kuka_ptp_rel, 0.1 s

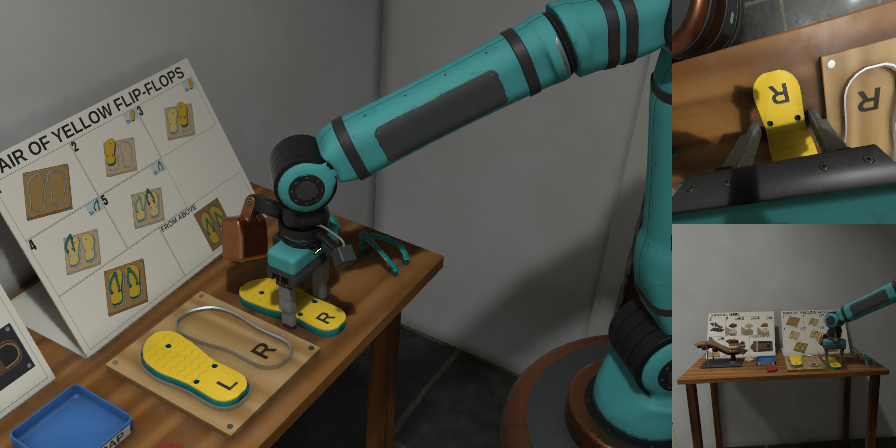R joints -34 4 112 0 63 43, 560 341 21, 0 0 -100, 16 99 0, 66. Camera 108 1208 827, 35 -75 -56, -90 -43 1

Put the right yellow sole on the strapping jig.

PTP_REL {A1 -0.12, A2 -0.01, A3 0.01, A4 -0.33, A5 -0.15, A6 0.27}
GRIP(40.5)
